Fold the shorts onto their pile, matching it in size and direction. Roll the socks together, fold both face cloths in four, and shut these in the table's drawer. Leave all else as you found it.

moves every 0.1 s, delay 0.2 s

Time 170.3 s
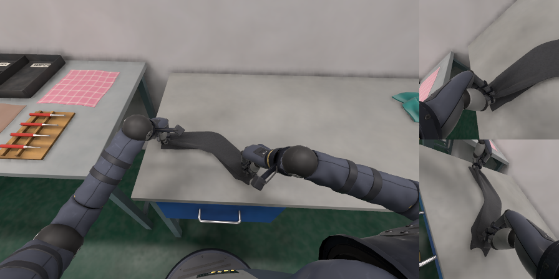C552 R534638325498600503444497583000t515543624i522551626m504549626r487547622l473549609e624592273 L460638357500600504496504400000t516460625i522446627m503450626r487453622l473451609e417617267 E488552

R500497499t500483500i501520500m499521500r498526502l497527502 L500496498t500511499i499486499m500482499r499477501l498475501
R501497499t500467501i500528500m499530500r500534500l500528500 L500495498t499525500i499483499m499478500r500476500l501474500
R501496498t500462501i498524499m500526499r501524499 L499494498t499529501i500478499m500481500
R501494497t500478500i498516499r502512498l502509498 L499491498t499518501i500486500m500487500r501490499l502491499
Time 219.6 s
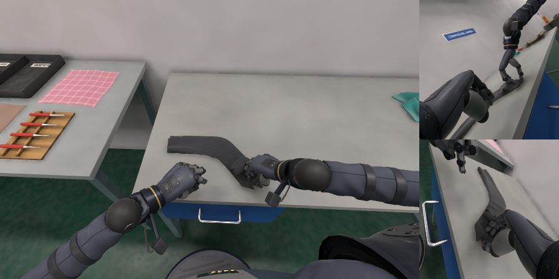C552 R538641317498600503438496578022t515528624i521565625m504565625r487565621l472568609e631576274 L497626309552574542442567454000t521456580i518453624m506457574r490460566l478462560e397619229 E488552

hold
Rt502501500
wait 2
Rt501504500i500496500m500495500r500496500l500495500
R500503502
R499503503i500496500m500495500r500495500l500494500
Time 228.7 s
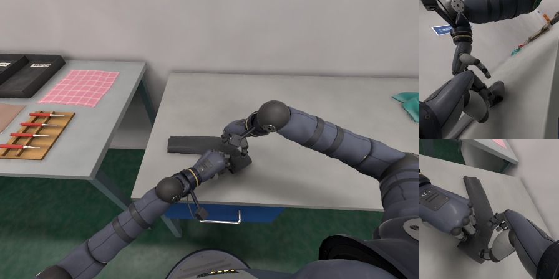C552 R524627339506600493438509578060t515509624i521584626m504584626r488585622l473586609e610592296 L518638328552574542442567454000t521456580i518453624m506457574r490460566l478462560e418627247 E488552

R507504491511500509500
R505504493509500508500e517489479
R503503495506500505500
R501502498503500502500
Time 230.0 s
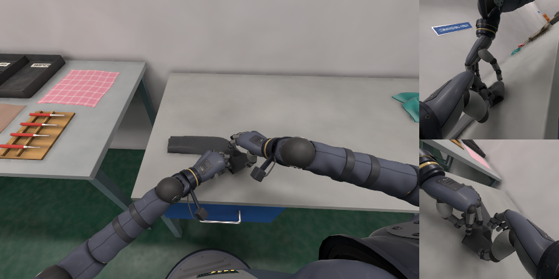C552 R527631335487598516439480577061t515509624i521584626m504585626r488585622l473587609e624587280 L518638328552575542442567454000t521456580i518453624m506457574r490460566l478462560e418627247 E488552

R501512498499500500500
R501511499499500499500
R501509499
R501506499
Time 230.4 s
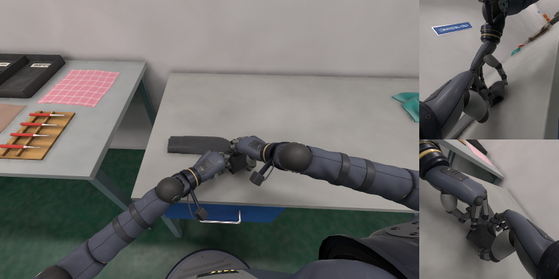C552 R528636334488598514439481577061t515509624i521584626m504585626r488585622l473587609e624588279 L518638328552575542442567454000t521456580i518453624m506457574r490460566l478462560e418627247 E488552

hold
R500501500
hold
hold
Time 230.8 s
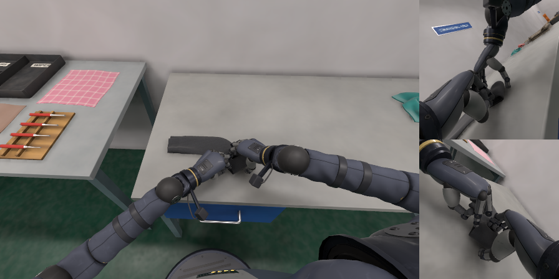C552 R528640334489598514439482577060t515509624i521584626m504585626r488585622l473587609e623589278 L518638328552574542442567454000t521456580i518453624m506457574r490460566l478462560e418627247 E488552

Rt500505500i500496500m500495500r500495500l500494500
hold
Ri500496500m500495500r500495499l500495500
Rt500505500i500495500m500494500r500495500l500495500
Ri500495500m500494500r500495500l500494500
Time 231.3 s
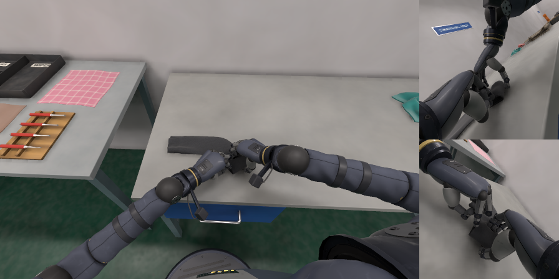C552 R528640333489599513439483577054t515512624i521581626m504581626r488581622l473582609e623589278 L518638328552574542442567454000t521456580i518453624m506457574r490460566l478462560e418627247 E488552

Rt500504500i500495499m500494499r500495500l500495500
Rt500504500i500494499m500494499r500495500l500495500
Rt500504500i500495500m500495500r500495500l500495500
Rt500504500m500496500r500495500l500495500
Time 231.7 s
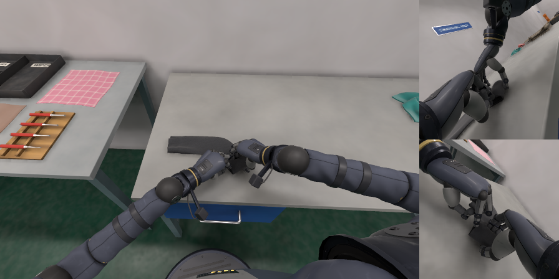C552 R528640333489598514439483577044t515516624i521576625m504574626r488575622l473575609e623589278 L518638328552575542442567454000t521456580i518453624m506457574r490460566l478462560e418627247 E488552

Rt500504500i500496500m500495500r500495500l500495500
Rt500504500i500495500m500495500r500495500l500495500
Rt500505500i500495500m500495500r500495500l500495500
Rt500505500i500496500m500495500r500495500l500495500
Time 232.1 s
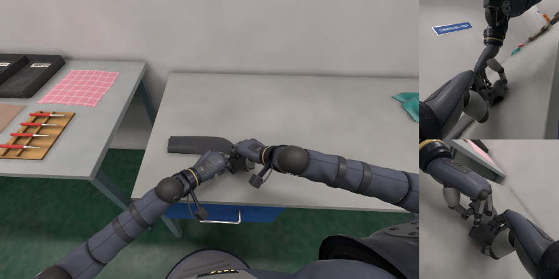C552 R528640333489598514439482577034t515521624i521571625m504569625r488569622l472569609e623589278 L518638328552575542442567454000t521456580i518453624m506457574r490460566l478462560e418627247 E488552

Rt500505500i500495500m500495500r500495500l500495500
Rt500505500i500495500m500495500r500495500l500495500
Rt500505500i500495500m500495500r500495500l500495500
Rt500505500i500495500m500495500r500495500l500495500
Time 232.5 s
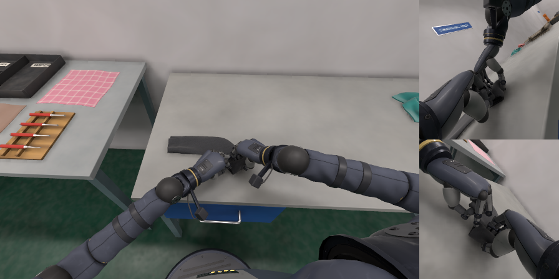C552 R528640333489598514439482577023t515526624i521565625m504563625r488563622l472563609e623589278 L518638328552575542442567454000t521456580i518453624m506457574r490460566l478462560e418627247 E488552

Rt500505500i500494500m500494500r500495500l500495500
Rt500506500i500494500m500494500r500494500l500495500
Rt500506500i500493500m500494500r500494500l500495500
Rt500507499i500493499m500493499r500494500l501495500
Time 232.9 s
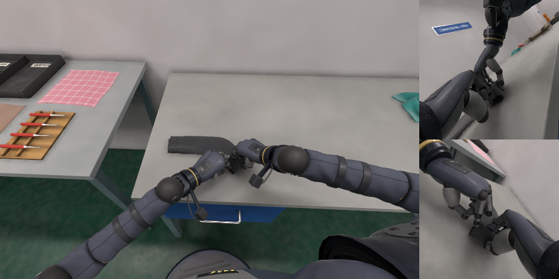C552 R528640334489598514439482577011t515531625i521558626m504556626r488555622l472556609e623589278 L518638328552574542442567454000t521456580i518453624m506457574r490460566l478462560e418627247 E488552

Rt500508499i500492498m500492498r500494500l501496500
Rt500504499i500491498
Rt500506499i500495499m500497499
Rt501511497i500495498m500496498l500499500
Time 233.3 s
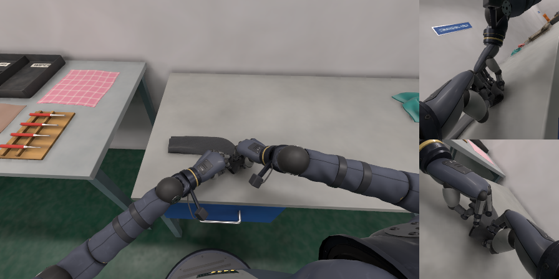C552 R528639334489598514439482577006t515532626i521554626m504552627r488548622l473550609e623589278 L518638328552574542442567454000t521456580i518453624m506457574r490460566l478462560e418627247 E488552

Rt501517495i499493497m500494497
hold
hold
hold
L498497498
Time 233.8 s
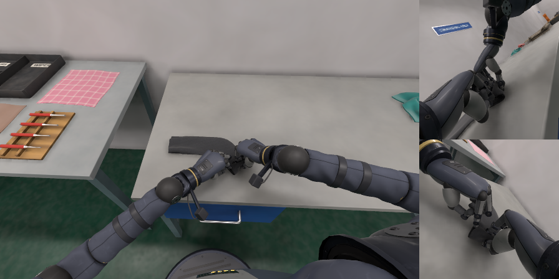C552 R528639334489598514439482577005t514531626i521551626m503552627r488547622l473549609e623589278 L518638328552574542442567454000t521456580i518453624m506457574r490460566l478462560e418627247 E488552

L495493496
L491490494
L489488493500500499500
L486489492
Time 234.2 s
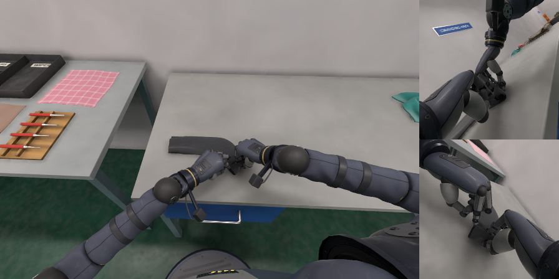C552 R528639334489598514439482577005t514531626i521551626m503552627r488547622l473549609e623589278 L516636327552575542441567454000t521456580i518453624m506457574r490460566l478462560e417627246 E488552

L484492492
L483494493
L483495493
L486497495
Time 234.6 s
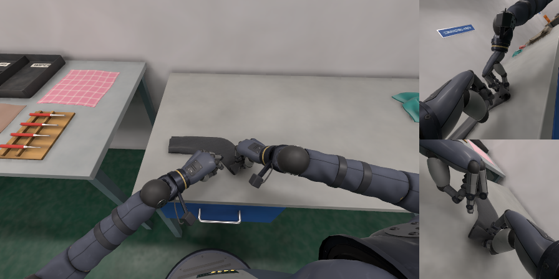C552 R528639334489598514439482577005t514531626i521551626m503552627r488547622l473549609e623589278 L510631324553574542442567454000t521456580i518453624m506457574r490460566l478462560e411625243 E488552

L491500497
L496500498
hold
hold
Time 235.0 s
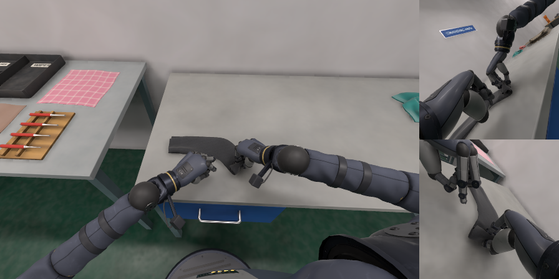C552 R528639334489598514439482577005t514531626i521551626m503552627r488547622l473549609e624589278 L504630322553574542442567454000t521456580i518453624m506457574r490460566l478462560e405622241 E488552

hold
R500500501497500498500t502519495i500494498 L499500500
R499498502495500496500t502522494i500492497m501493497
R498496502493500494500t502523493 L498499501
R497494503491499493500i499491497m501492497 L497499500
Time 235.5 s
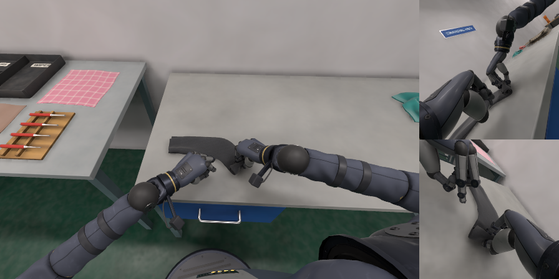C552 R528639334490599512438484577005t514531626i521551626m503552627r488547622l473549609e623589279 L504630321553574542442567454000t521456580i518453624m506457574r490460566l478462560e404622241 E488552

R496493504490499492500t502524493 L497499500
R496493504490499492500 L498499500499500501500
R496493504490499491500 L498500500
R496494505490499491500i498490496m501491496 L498500500
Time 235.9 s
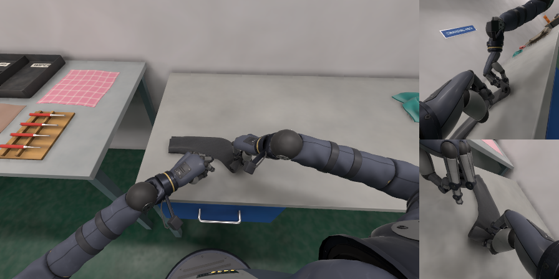C552 R528637334499600501437498578004t514532626i522550626m504551627r488547622l473549609e618591287 L503630321553574542442567454000t521456580i518453624m506457574r490460566l478462560e403621240 E488552

R495494505490499492500 L497500501
R494495506490499492500 L497499501
R494496506490498491500 L497500501
R494496506490498491500 L497500501
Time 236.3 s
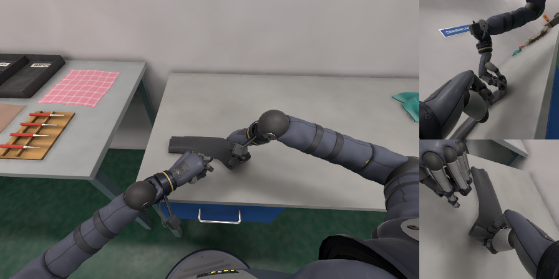C552 R526634336513598484437521575004t514533626i521552626m504551628r488547622l473549609e610592296 L502630322552575541441566453000t521456580i518453624m506457574r490460566l478462560e402621241 E488552

R494497506491499492500 L497500501
R494499506491499492500 L498500501
R494500506491499491500 L498500501
R494500505491498491500 L497500501
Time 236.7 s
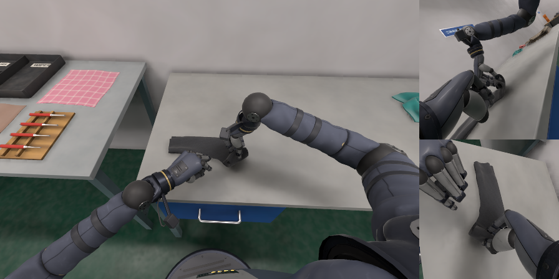C552 R524633338526592470440540569004t514533626i521552626m505551628r488547622l473549609e600593306 L501630322552575541441566453000t521456580i518453624m506457574r490460566l478462560e401620241 E488552

R494501505491498491500 L497500501
R494502505491498491500 L497500501
R494502505491498491500e478490516 L497500501
R495502505491498491500e480484517 L497500502
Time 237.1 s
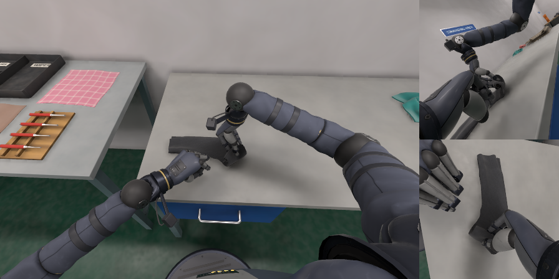C552 R522632340539582458445557561004t515533626i521551626m505551627r488547622l473549609e589592313 L500630323552575541442566453000t521456580i518453624m506457574r490460566l478462560e400619242 E488552

R495503505491498492500e480485515 L497500502
R495504505491498492500e479487513 L497500502
R496504504493499493500e482489510
R497503503496499495500e488492506
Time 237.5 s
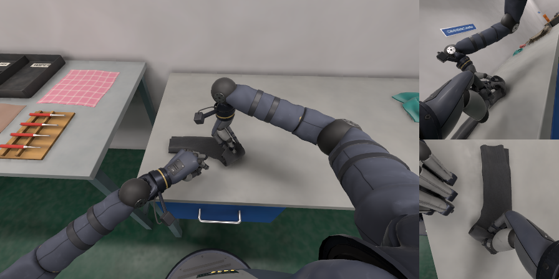C552 R520633342551569449451572549003t515533626i521551626m505551627r488547622l473549609e579587320 L498630323552575541441566453000t521456580i518453624m506457574r490460566l478462560e398618242 E488552

L500500500
hold
hold
R500501500 L502499502
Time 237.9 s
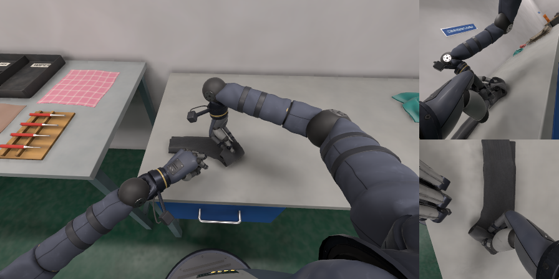C552 R519634343557561445457579543003t515533626i521551626m505551627r488547622l473549609e573584323 L498630324552575541442566453000t521456580i518453624m506457574r490460566l478462560e398617242 E488552

R499502500499499500500e500495502 L504498504
R498502500499497500500e498492504 L507498506
R498502500500496500500e498494503 L509497507501500499500
R498502500500497500500e498497501 L509497508
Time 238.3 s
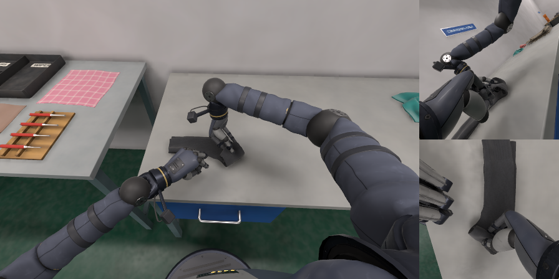C552 R519635343557561445456579543003t515533626i521551626m505551627r488547622l473549609e573583323 L499630325552575541441566453000t521456580i518453624m506457574r490460566l478462560e399618243 E488552

R498502500500497501500 L510497508
R498503500500496501500 L510497508
R498503500500496500500 L509498507
L507498506
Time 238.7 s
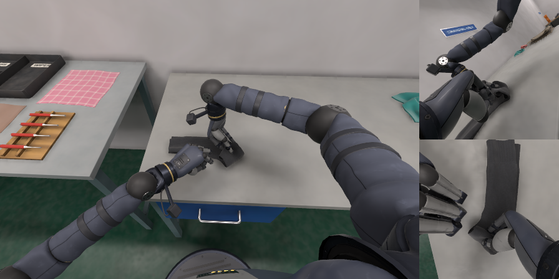C552 R518636343559561448454579540003t515533626i521551626m505551627r488547622l473549609e572581324 L503629328553574542442567454000t521456580i518453624m506457574r490460566l478462560e403619247 E488552

R499501500500499500500 L505498504
R500500500500499500500 L502499502
R500500499
hold
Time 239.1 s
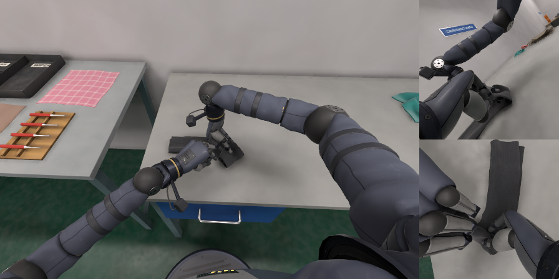C552 R518637343561562450452579538003t515533626i521551626m505551627r488547622l473549609e571582324 L506628331553574542442567454000t521456580i518453624m506457574r490460566l478462560e406621250 E488552

hold
L502501502
L504502504
L507503505
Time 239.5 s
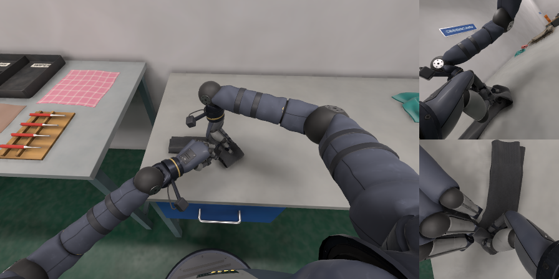C552 R518637343561561451452579538003t515533626i521551626m505551627r488547622l473549609e571582324 L506628331553574542442567454000t521456580i518453624m506457574r490460566l478462560e406621250 E488552

L508505506
L507507506
L505508506
L503510505
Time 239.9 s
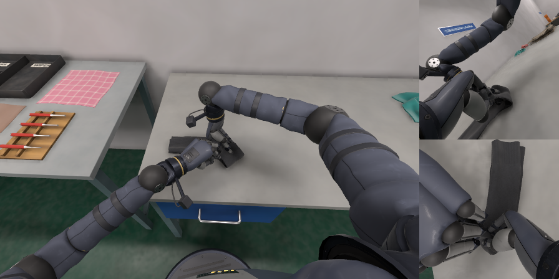C552 R518637343561561451452579538003t515533626i521551626m505551627r488547622l473549609e571582324 L509630333553574542442567454000t521456580i518453624m506457574r490460566l478462560e409621252 E488552

L502510504
L501508502
L500506500
L500503500
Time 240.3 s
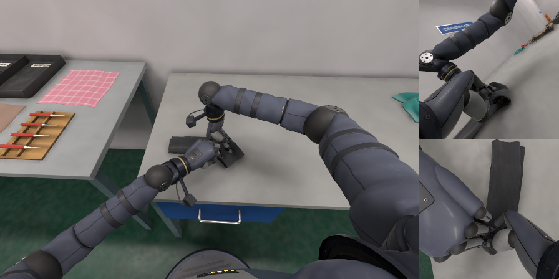C552 R518637343561561451452579538003t515533626i521551626m505551627r488547622l473549609e571582324 L510634336553574542442567454000t521456580i518453624m506457574r490460566l478462560e410621254 E488552

hold
hold
R499499501m500492496r500500499
R499497501t501516495i500495498m499497497r499505500l499504500
R498496502t500505497i500505499m499507498r499512500l499510501
